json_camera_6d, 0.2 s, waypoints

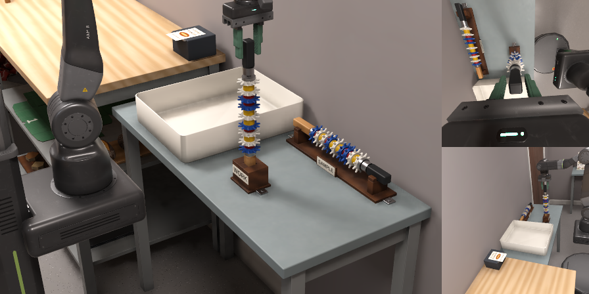R 65 -228 1661, 3 88 48, -86 26 -43, 40. Base. Camera 979, -4 -87 -49
{"arm": {"position": [0.065, -0.228, 1.661], "rotation": [0.502, 0.406, -0.764, -0.864, 0.263, -0.428], "gripper": 0.040}, "base": [0.000, 0.000, 0.000]}

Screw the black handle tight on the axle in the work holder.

{"arm": {"position": [0.065, -0.228, 1.661], "rotation": [0.501, 0.406, -0.764, -0.865, 0.263, -0.427], "gripper": 0.014}, "base": [0.000, 0.000, 0.000]}
